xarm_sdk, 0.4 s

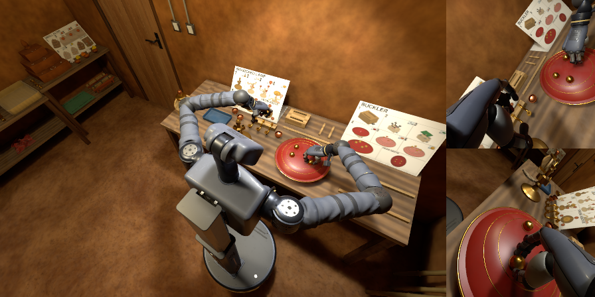R 530 -171 96, -1 -1 -100, 2 100 -1, 21, tips 11 27 124, 24 62 125, 6 64 126, -10 41 57, -21 41 52. L 490 130 312, 0 0 -100, -89 45 0, 29, tips 16 -17 107, 17 -77 108, 6 -44 74, -10 -40 66, -21 -39 60. Base. Camera -212 -276 1165, 41 44 -80, 60 -79 -12
right.set_servo_cartesian([529.9, -170.9, 95.5, -179.5, -0.3, 179.0])
right.set_gripper_position(187)
right.move_thumb(11.1, 26.9, 123.7)
right.move_index(23.6, 62.1, 124.9)
right.move_middle(6.2, 63.9, 125.5)
right.move_ring(-9.5, 40.8, 57.5)
right.move_little(-21.4, 40.9, 51.6)
left.set_servo_cartesian([489.8, 130.5, 312.0, -179.9, -0.1, -116.5])
left.set_gripper_position(255)
left.move_thumb(15.9, -16.7, 106.6)
left.move_index(16.6, -77.4, 108.1)
left.move_middle(6.3, -43.5, 74.3)
left.move_ring(-9.6, -40.1, 66.1)
left.move_little(-21.4, -38.7, 59.7)
base.move(0.0, 0.0, 0.0)

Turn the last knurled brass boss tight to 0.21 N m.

right.set_servo_cartesian([531.4, -170.8, 95.5, -179.8, 0.0, 152.7])
right.set_gripper_position(49)
right.move_thumb(20.5, 56.9, 112.6)
right.move_index(21.5, 48.8, 120.4)
right.move_middle(5.8, 47.2, 118.0)
right.move_ring(-10.1, 41.4, 56.9)
right.move_little(-21.2, 41.4, 51.1)
left.set_servo_cartesian([490.1, 130.6, 312.0, -179.9, -0.1, -116.5])
left.move_thumb(15.9, -15.8, 107.0)
left.move_index(16.6, -77.4, 108.0)
left.move_middle(6.3, -43.5, 74.4)
left.move_ring(-9.6, -40.2, 66.2)
left.move_little(-21.3, -38.7, 59.8)
base.move(0.1, 0.0, 0.0)
